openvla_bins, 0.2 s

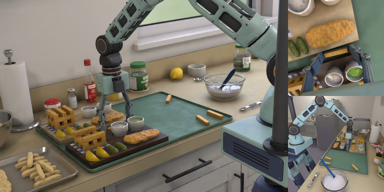R -95 97 1354, 6 95 32, 84 -22 49, 87. Base. Camera 541, -6 -95 -32

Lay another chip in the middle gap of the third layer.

128 128 128 128 127 128 136 128 128 128
